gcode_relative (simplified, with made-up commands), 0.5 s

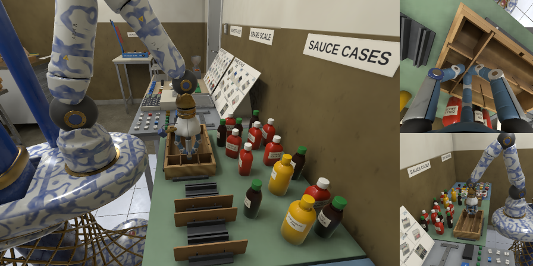R 360 -83 61, -1 -6 -100, 32 94 -6, 6, tips 0 -12 146, 8 7 145, -8 7 145. Base. Camera 180 -561 465, 36 77 -53, 91 -42 0

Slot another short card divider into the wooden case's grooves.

G91 G1 X-12.1 Y-65.3 Z36.7 A1.1 B0.0 C-0.5 S28.3
M100 (thumb) 0.0 -9.1 0.3
M100 (index) 9.5 4.2 2.5
M100 (middle) -10.9 3.5 2.1
